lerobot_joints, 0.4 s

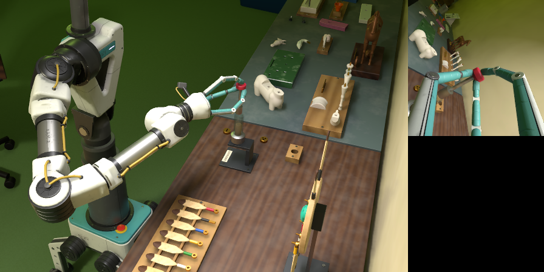R joints 67 54 -66 127 -124 11 -100, 504 105 290, 43 90 0, 78 -37 51, 17, tips 0 -14 199, 15 9 199, -11 7 199. Torso joints 279. Base. Camera 975 -1086 1088, -35 71 -61, 89 45 0
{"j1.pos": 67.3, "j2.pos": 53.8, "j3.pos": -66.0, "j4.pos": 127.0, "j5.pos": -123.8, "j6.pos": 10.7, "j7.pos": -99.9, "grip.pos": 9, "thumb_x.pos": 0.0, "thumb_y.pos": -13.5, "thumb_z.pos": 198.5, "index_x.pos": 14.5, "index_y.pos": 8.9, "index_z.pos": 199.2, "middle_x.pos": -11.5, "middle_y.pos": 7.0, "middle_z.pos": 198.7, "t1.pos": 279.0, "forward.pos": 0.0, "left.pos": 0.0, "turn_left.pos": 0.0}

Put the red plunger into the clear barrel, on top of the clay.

{"j1.pos": 64.7, "j2.pos": 53.7, "j3.pos": -65.8, "j4.pos": 126.4, "j5.pos": -125.2, "j6.pos": 8.4, "j7.pos": -100.4, "grip.pos": 1, "thumb_x.pos": 1.0, "thumb_y.pos": -0.3, "thumb_z.pos": 194.3, "index_x.pos": -8.2, "index_y.pos": -4.2, "index_z.pos": 189.2, "middle_x.pos": 5.5, "middle_y.pos": 0.0, "middle_z.pos": 192.7, "t1.pos": 279.0, "forward.pos": 0.0, "left.pos": 0.1, "turn_left.pos": 0.0}
